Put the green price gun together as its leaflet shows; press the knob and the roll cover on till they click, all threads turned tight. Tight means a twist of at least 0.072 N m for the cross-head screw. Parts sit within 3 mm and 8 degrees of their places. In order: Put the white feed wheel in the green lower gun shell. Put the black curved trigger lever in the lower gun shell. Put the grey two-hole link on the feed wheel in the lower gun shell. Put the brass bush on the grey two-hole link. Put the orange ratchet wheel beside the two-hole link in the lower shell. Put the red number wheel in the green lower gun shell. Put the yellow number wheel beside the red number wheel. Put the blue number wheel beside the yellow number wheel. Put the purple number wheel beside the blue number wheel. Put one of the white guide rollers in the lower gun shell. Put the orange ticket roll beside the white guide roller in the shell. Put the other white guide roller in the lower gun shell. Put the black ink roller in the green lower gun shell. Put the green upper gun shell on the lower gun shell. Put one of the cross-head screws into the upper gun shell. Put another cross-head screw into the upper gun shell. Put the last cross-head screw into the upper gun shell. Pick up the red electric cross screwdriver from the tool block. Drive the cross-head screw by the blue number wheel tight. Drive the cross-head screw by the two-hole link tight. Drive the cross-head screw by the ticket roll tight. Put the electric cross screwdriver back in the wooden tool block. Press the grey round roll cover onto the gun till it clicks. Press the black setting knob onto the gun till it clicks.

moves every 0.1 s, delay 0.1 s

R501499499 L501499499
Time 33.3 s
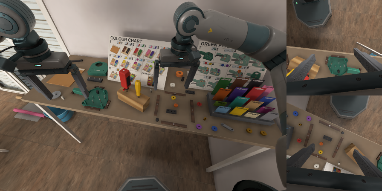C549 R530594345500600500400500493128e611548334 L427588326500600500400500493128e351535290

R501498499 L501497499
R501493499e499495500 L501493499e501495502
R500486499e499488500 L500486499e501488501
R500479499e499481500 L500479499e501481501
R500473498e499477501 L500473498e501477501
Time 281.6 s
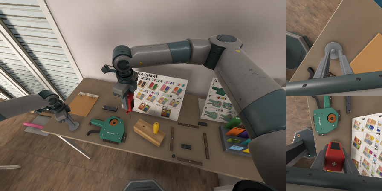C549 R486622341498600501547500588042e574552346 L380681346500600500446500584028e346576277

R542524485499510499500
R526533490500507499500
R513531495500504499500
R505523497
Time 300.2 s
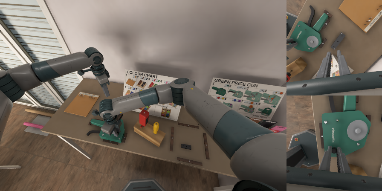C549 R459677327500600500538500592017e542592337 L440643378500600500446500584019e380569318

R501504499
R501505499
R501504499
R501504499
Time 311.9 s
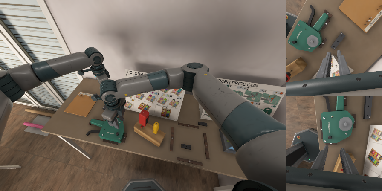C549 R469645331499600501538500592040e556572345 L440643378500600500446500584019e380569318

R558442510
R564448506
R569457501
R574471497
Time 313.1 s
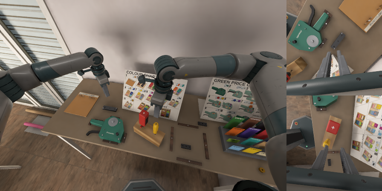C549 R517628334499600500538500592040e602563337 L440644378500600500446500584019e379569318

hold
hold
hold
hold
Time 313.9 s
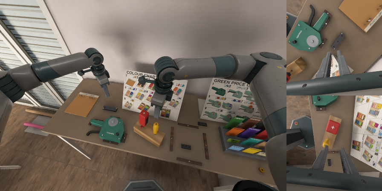C549 R518628334500600500538500592040e603563337 L440644378500600500446500584019e379570318

done
